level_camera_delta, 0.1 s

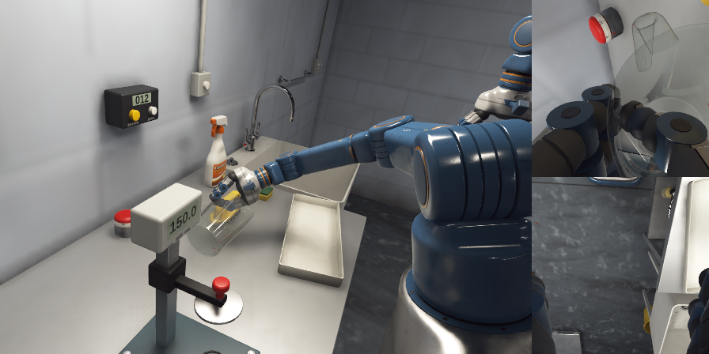R 523 165 692, 0 100 0, -93 0 38, 115, tips 0 -72 116, 15 70 117, -15 70 117. L -64 450 795, -85 44 -29, 51 83 -24, 0, tips 0 10 115, 15 -8 120, -16 -7 119. Camera 592, 6 42 91, 99 -15 0

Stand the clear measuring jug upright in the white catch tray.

R500500500 L500494500500500500500t500483487i500517490m500515490
